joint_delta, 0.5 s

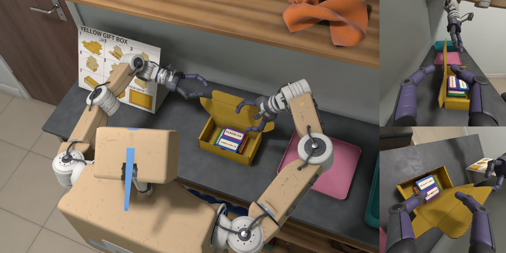R joints 107 27 -100 66 -61 49 81, 485 -113 211, -11 68 -72, 48 67 56, 57, tips 0 -41 146, 0 33 147. L joints 82 18 -61 31 -71 52 110, 549 72 231, 4 -99 -14, -100 -5 0, 31, tips 0 24 146, 0 -24 147. Torso joints 414. Base. Camera -284 -388 1397, 47 31 -83, 40 -91 -11

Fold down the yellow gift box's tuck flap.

R330607706375504632646459t500524496i500469492 L500500499500501501500500t500501500i500499500 B500500500
